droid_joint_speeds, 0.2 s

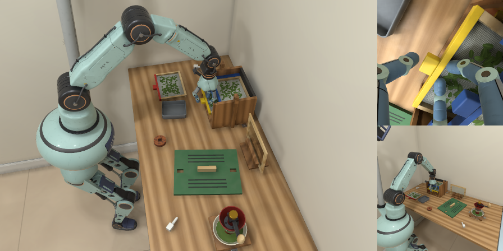R joints -18 36 90 -1 47 7, 504 174 97, -2 2 -100, 98 20 -1, 36, tips 0 -41 149, 16 10 147, -16 9 146. Torso joints 269. Base. Camera 436 -863 1164, -1 63 -77, 100 1 -1

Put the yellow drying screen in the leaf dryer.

[0.00, 0.00, 0.00, 0.00, 0.00, 0.00, 0.69, 0.000, -0.049, 0.001, 0.000, 0.000, 0.000, 0.000, 0.000, 0.000, 0.000, 0.000, 0.000, 0.00]
